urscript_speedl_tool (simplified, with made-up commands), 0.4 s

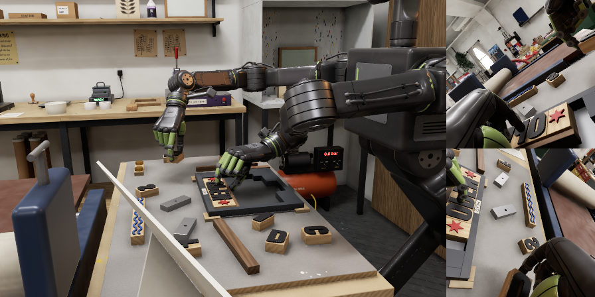R -144 299 1066, 0 100 0, -27 0 -96, 30, tips 15 15 124, 15 75 125, 6 44 64, -10 41 57, -21 41 52. L 1 343 936, -49 85 -21, 76 53 37, 16, tips 15 -25 125, 15 -68 125, 6 -43 74, -10 -40 66, -21 -39 60. Base. Camera 386, 0 26 97, 100 2 0

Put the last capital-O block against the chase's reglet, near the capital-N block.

right: speedl(in_tool([-0.002, 0.002, -0.001, -0.02, 0.01, 0.01]), a=5)
right: rq_move(214)
right: set_thumb([0.000, 0.000, 0.000])
right: set_index([0.000, 0.000, 0.000])
right: set_middle([0.000, 0.000, 0.000])
right: set_ring([-0.001, 0.006, -0.003])
right: set_little([-0.001, 0.002, -0.002])
left: speedl(in_tool([-0.005, -0.003, -0.033, 0.00, 0.00, 0.00]), a=5)
left: rq_move(213)
left: set_thumb([0.000, 0.000, 0.000])
left: set_index([0.000, 0.000, 0.000])
left: set_middle([0.000, 0.000, 0.000])
left: set_ring([0.000, 0.000, 0.000])
left: set_little([0.000, 0.000, 0.000])
set_base([0.000, 0.000, 0.000])
